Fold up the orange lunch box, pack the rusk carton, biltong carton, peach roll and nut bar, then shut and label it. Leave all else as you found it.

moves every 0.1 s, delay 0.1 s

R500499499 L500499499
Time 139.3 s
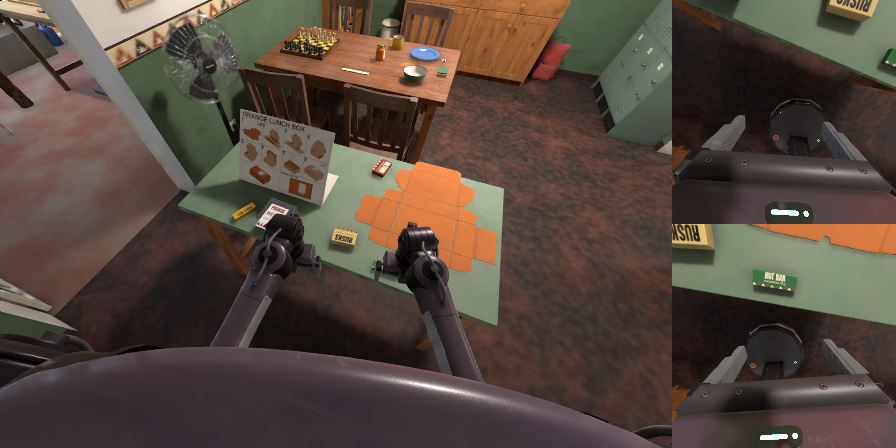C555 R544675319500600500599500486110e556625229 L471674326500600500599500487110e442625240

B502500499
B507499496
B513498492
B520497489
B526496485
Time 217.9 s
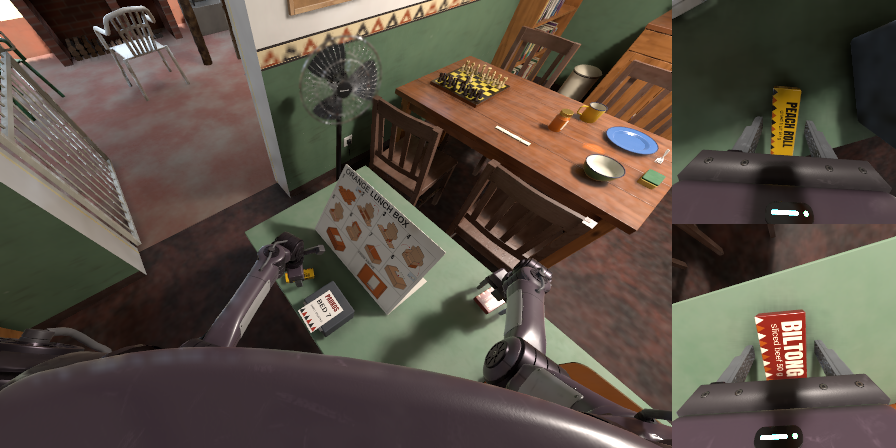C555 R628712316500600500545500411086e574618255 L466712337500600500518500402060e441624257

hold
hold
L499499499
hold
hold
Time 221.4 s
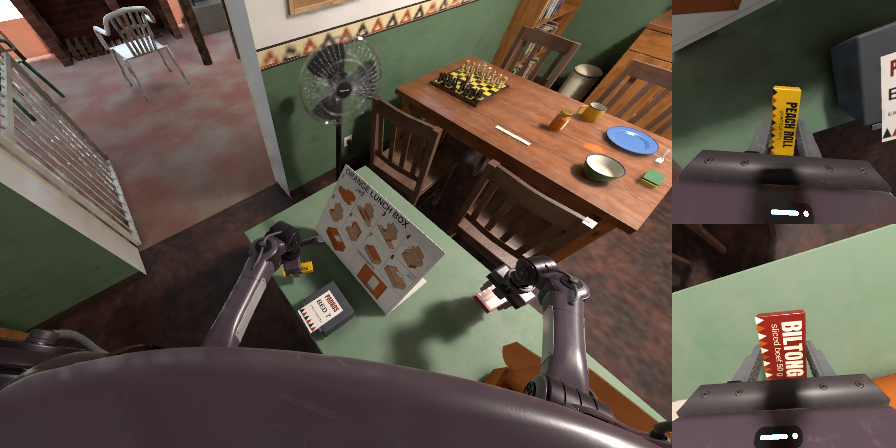C555 R620699312500600500546500411059e583618241 L466695337501600501518501402033e441625251

R451483474 L499474499
R450486474499502500500 L500487500
R451487473499503500500
R451488472499503501500
R454489467
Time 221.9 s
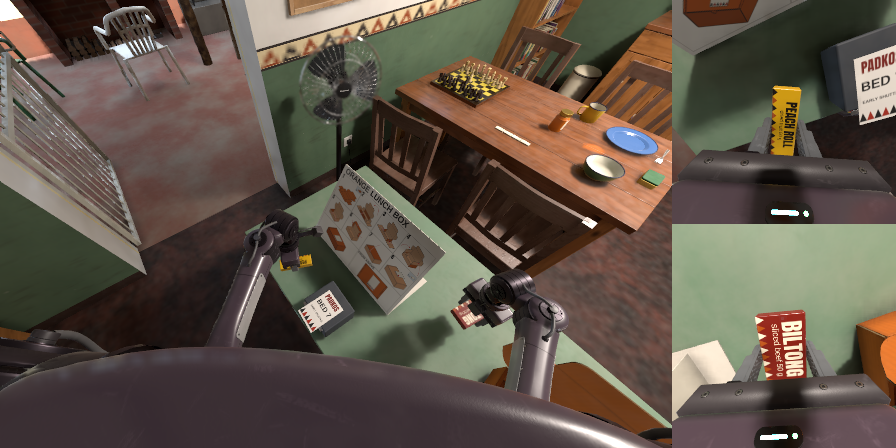C555 R595691298501600500542500409059e561625224 L466685337501600500518500402033e445625250

R463491459
R474492453500499500500
R483492450500497500500
R489492452500497501500e480486468
R493493462500498501500e485488477
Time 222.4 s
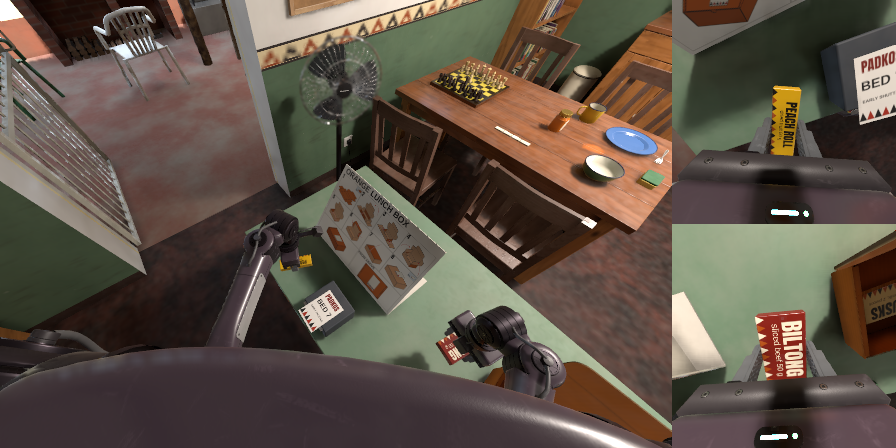C555 R579685275501600500544500410059e545620202 L466685338501600500518500402033e445625250

R496496475499498500500e490491485
R498499489e495496494
R499499497500500500500e498500500
R500499499e499500501
Re500500501
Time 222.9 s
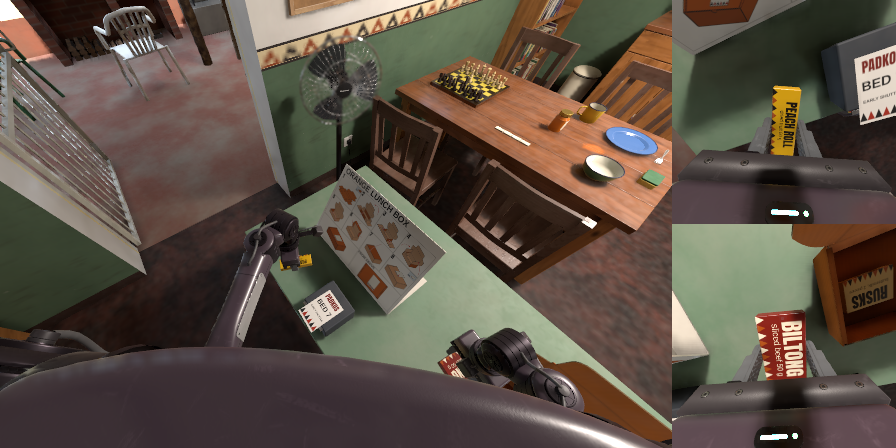C555 R578684266500600500546500411059e540615194 L466685338501600500518500402033e445625250

hold
hold
hold
hold
R500501499
hold
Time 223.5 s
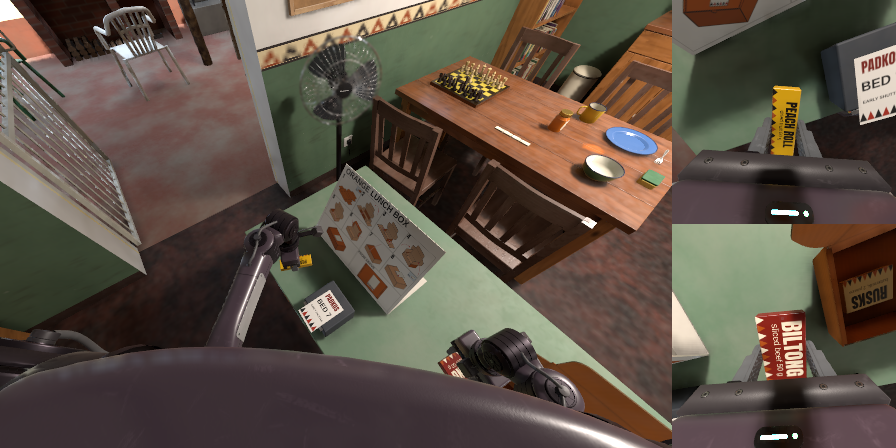C555 R578684266500600500546500411059e540615194 L466685338501600500518500402033e445625250

hold
hold
hold
Re503503504
Re507504504
hold
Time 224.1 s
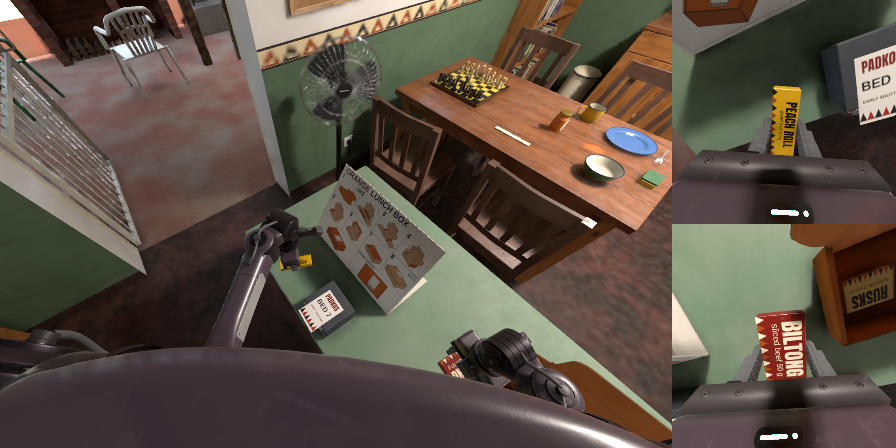C555 R578684266500600500546500411059e542615193 L466685338501600500518500402033e445625250

hold
hold
hold
B497499495
B490497484
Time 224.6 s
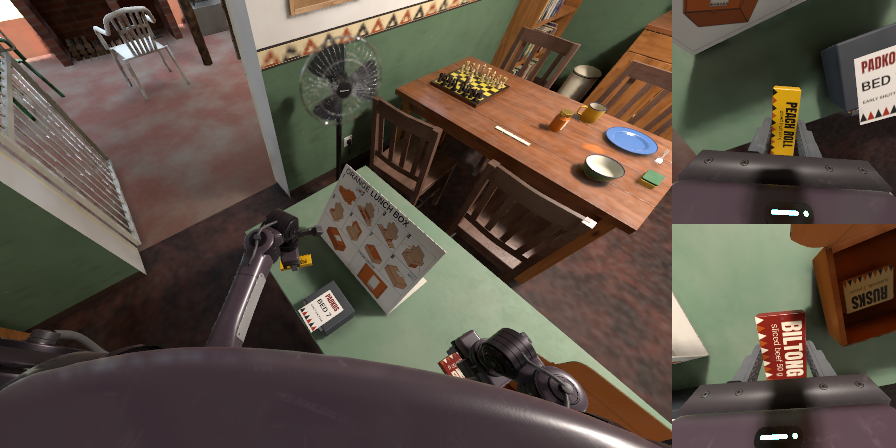C555 R578684266500600500546500411059e543616194 L466685338501600500518500402033e445625250

B480494469
L501497496501500501500 B471491456
B464490445
B459489437
B455488431
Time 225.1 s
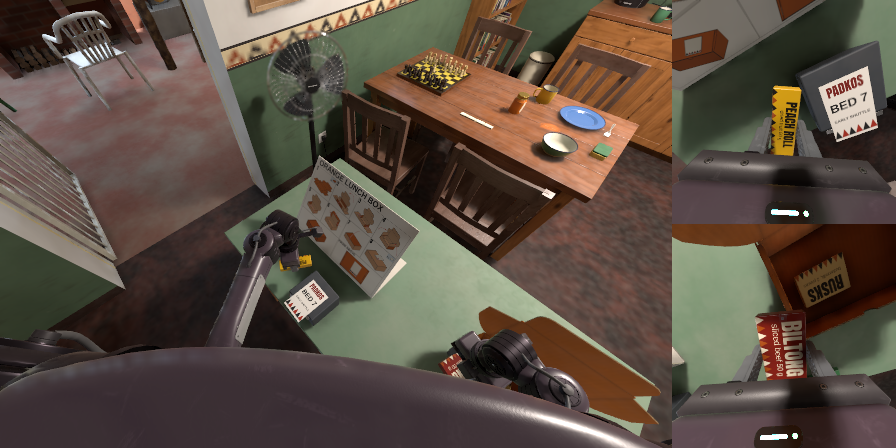C555 R578684265500600500546500411059e543615192 L466685336500600500518500402033e445625248

B454488429
B454489430
L498500500 B457489434
B462490441
B469491451
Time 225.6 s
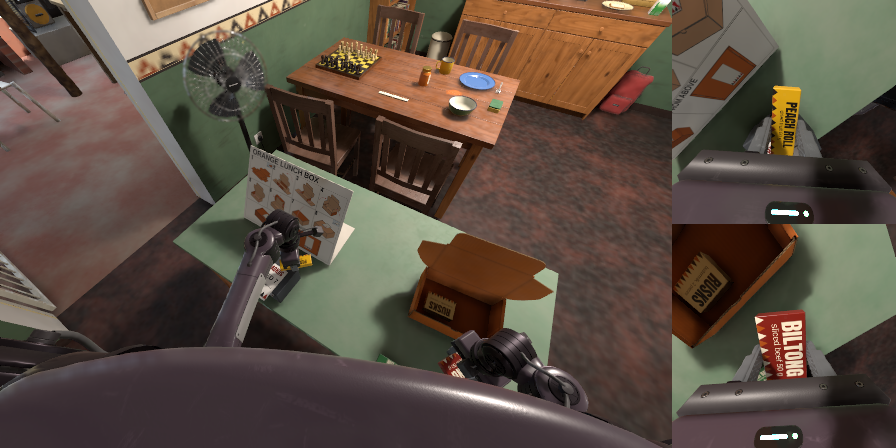C555 R578684266500600500546500411059e542616194 L466685338500600501518501402033e444625251

B477493463
B485496476
hold
hold
hold
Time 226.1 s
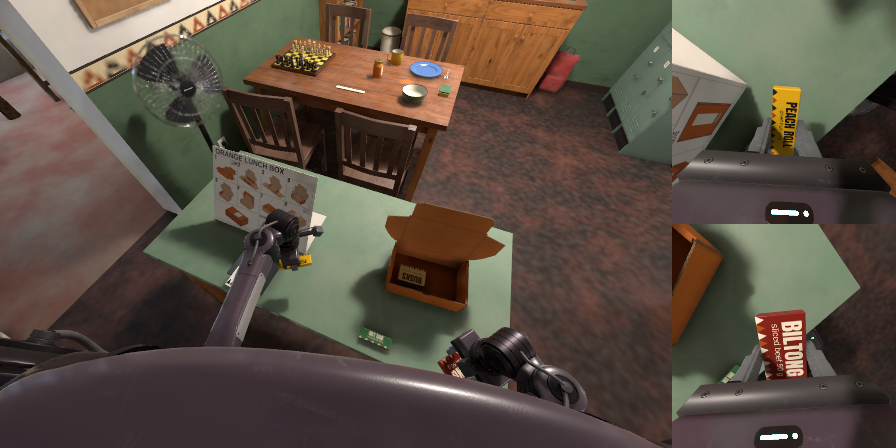C555 R578684267500600500546500411059e542616195 L466685339500600501518501402033e444625252

hold
hold
hold
hold
hold
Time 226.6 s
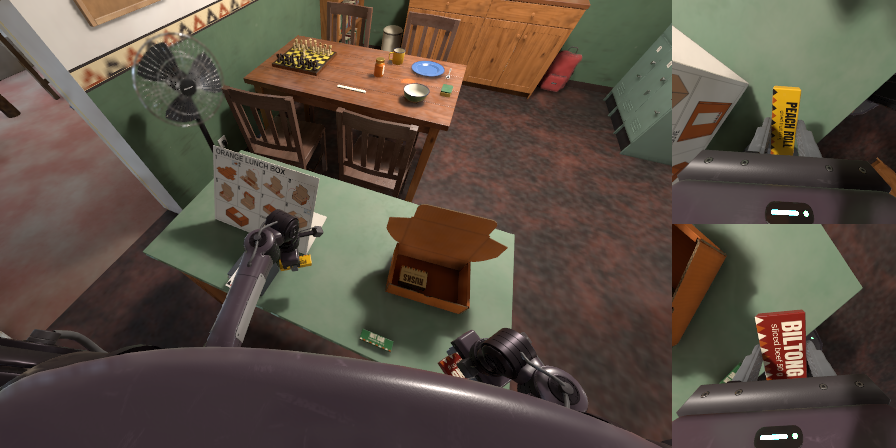C555 R578684266500600500546500411059e543616194 L466685337500600500518500402033e445625250

hold
R502500514500495500500
R505500528500490500500
R507500540500486500500
R508500548500484500500
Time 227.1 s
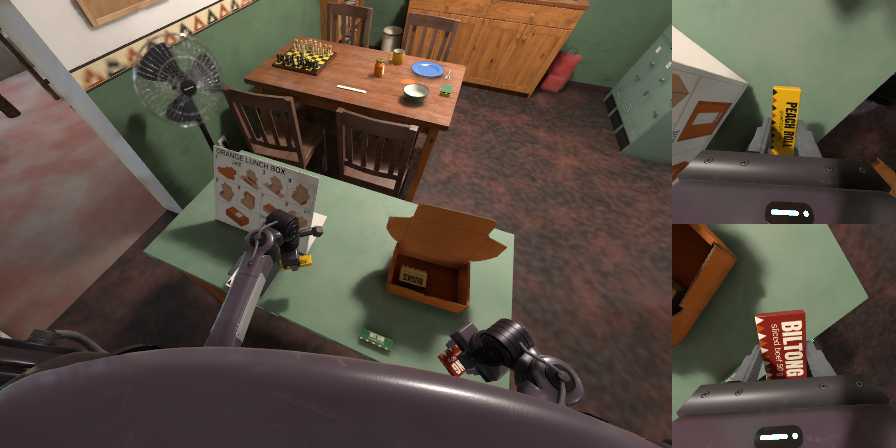C555 R579684272500600500552500415059e543619201 L466685338500600501518501402033e445625251

R509500550500483500500
R510500550500482499500 L500499498
R510500550501482499500
R509500550501483500500
R508500551501482500500
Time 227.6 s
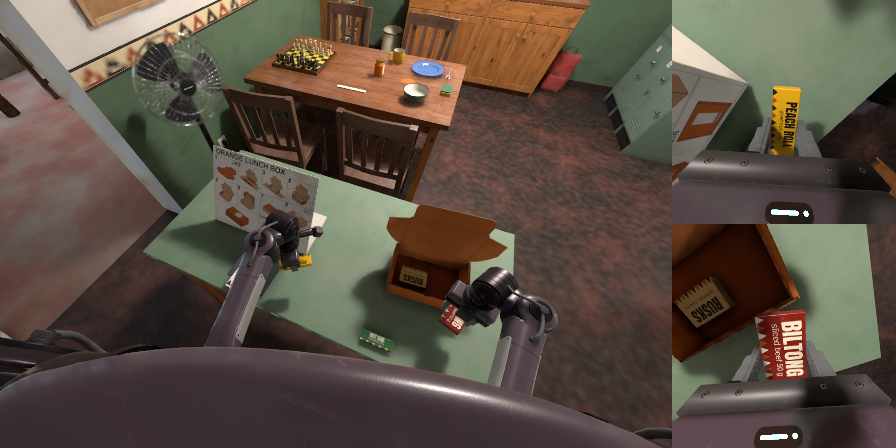C555 R584685300500600500577499437059e553625226 L466685337500600500518500402033e445625249

R508500551500482500500
R509502548500483500500
R507505543501484500500
R505516527501490500500
R502527511
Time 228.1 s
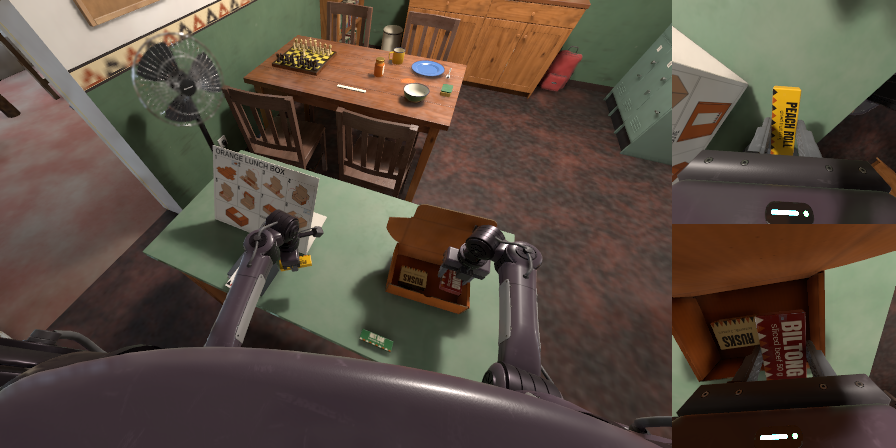C555 R589687327500600499594499466059e572620248 L466685337500600500518500402033e444625249

R500533502
R499534499
R499530498501500500500
R499525498 L499500500
R499518499
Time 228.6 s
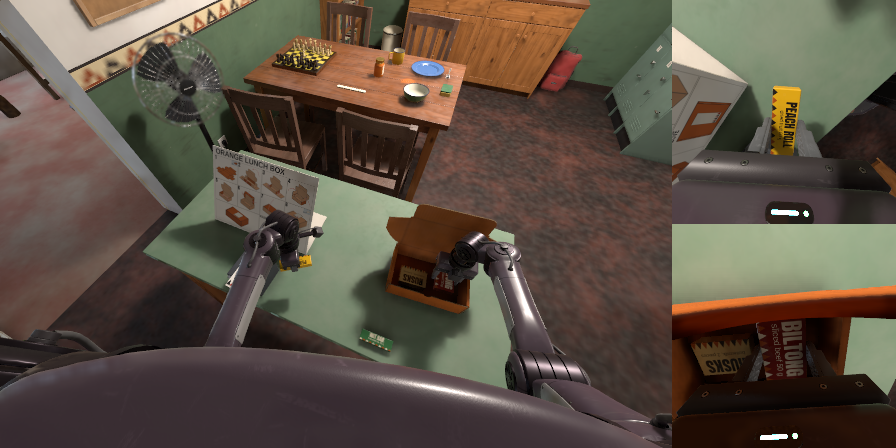C555 R590704331500600499595500469059e580616252 L466685337500600501518501402033e444625249

R499510499
R498505498
R498503498501500500513
hold
hold
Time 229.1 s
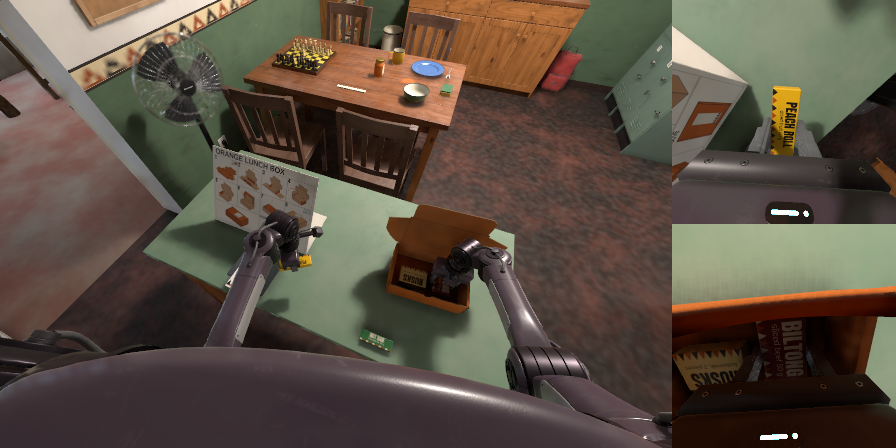C555 R590711330500600500595500469059e581616253 L466685337500600500518500402033e444625249

hold
hold
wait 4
R499498499
hold
hold
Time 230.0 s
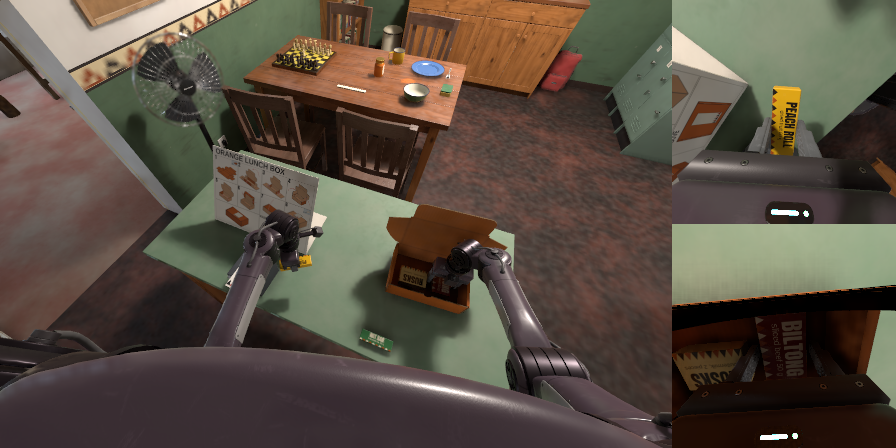C555 R590711330500600500595500469072e581616253 L466685337500600500518500402033e444625249

hold
R498484499
R498467499
R499453499
R496449496499498500486
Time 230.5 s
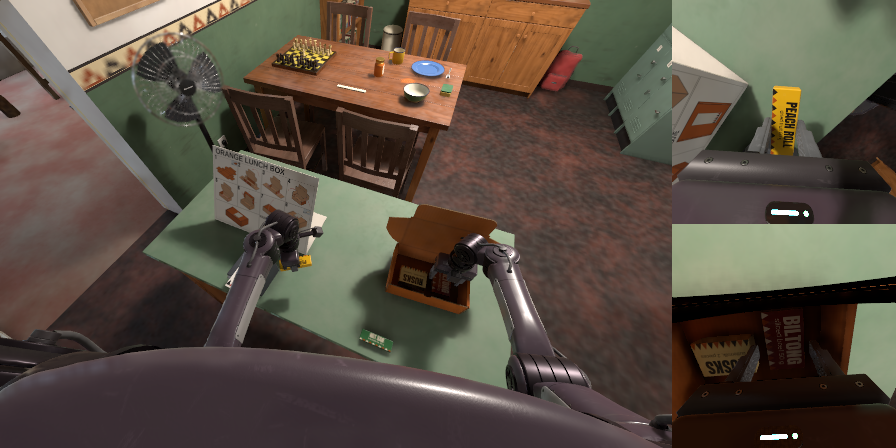C555 R589701330500600501595500469072e580617250 L466685337500600500518500402033e444625249

R486460485499489500500
R473477473499479500500
R465491464499473500500e467513473
R461498460500469500500e464512464
R459502457499469500500e471509459
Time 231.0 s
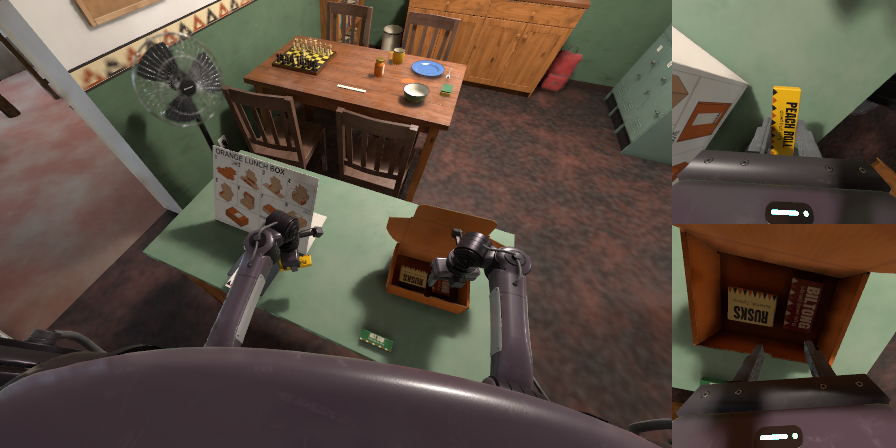C555 R577687318500600500600500502058e567623241 L466685337500600500518500402033e444625249

R459504458499471500500e482504459
R458506462499471500500e495500461
R457508465500469500500e510497467
R456511469500469500500
R454515472500469501500
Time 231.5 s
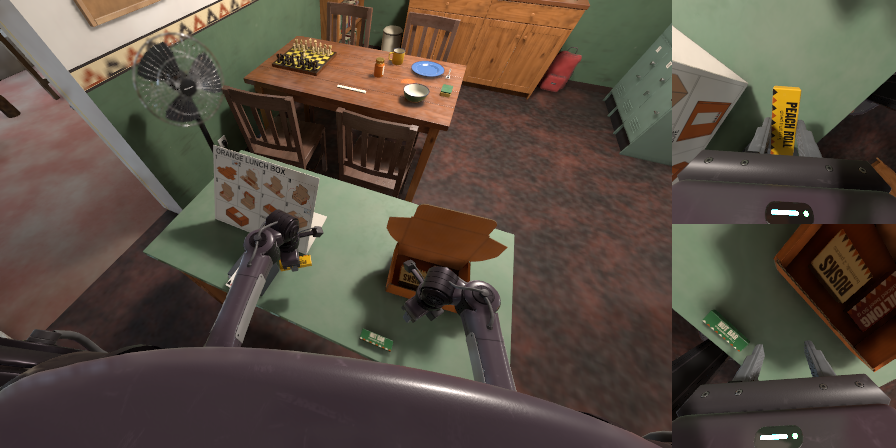C555 R554689298501600501582499557058e562624219 L466685337500600500518500402033e445625250

R454516473499469501500
R456515475499471500500
R464512480500477500500
R475509486500484501500
R487505492500491501500
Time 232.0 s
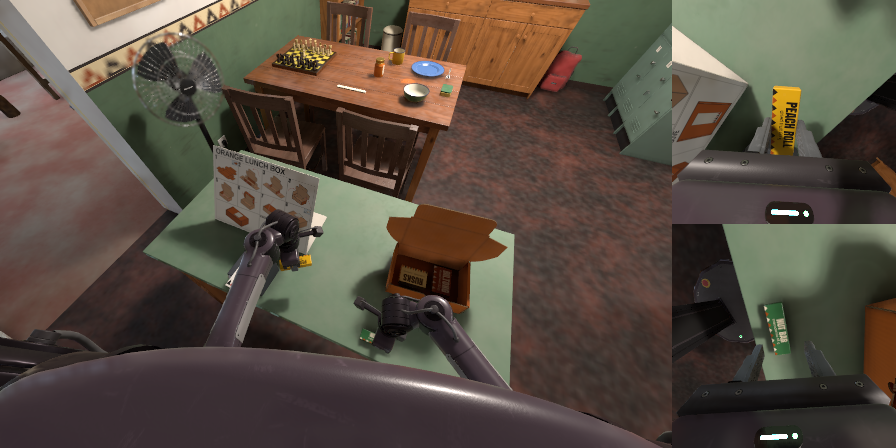C555 R532697285501600500543500590058e579621219 L466685337500600500518500402033e445625250

hold
hold
hold
hold
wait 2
R501500499
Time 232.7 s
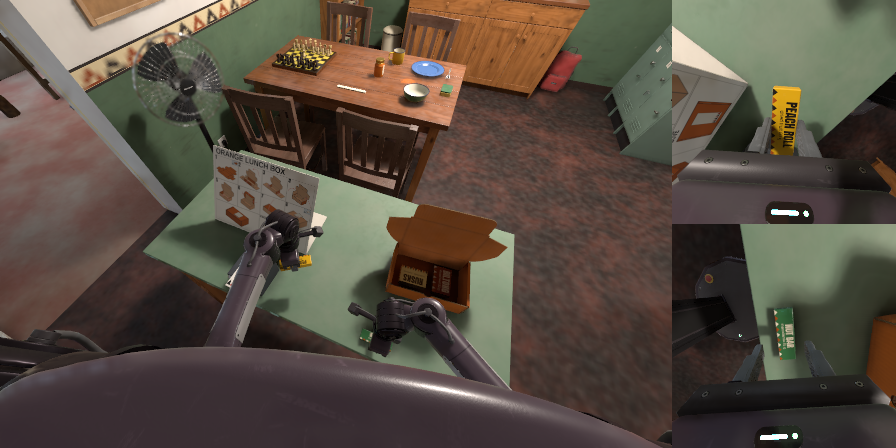C555 R530698284500600500539500592058e580621221 L466685337500600500518500402033e445625250

hold
hold
hold
R501509501
R502519502
R502521502
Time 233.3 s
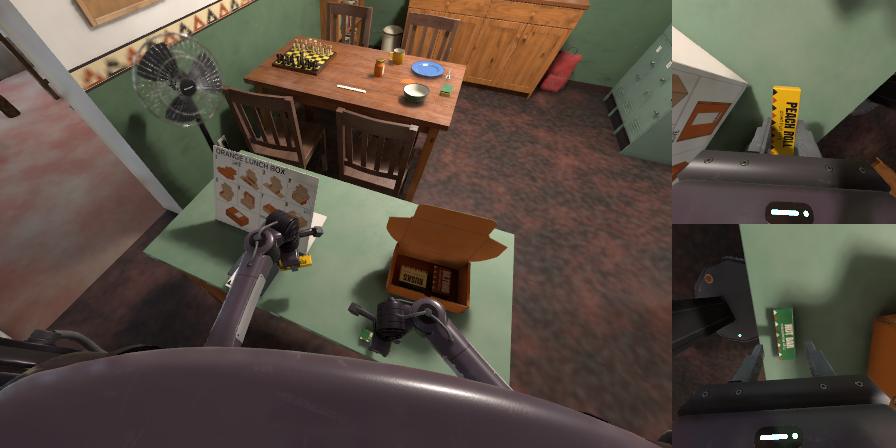C555 R530700285500600500539500592058e581620222 L466685337500600501518500402033e445625250

R501520501
R501518499
R501515499
R500509499
hold
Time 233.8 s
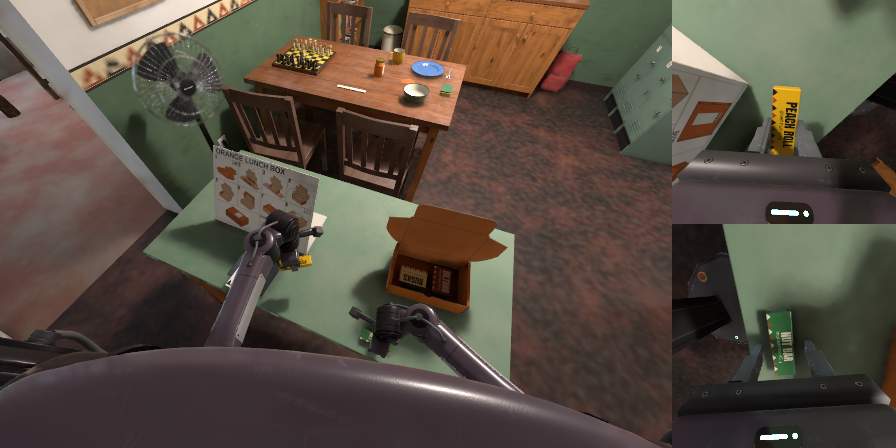C555 R531711285500600500539500592058e584619227 L466685337500600500518500402033e445625250

hold
R499499499500500500468
hold
hold
hold
hold
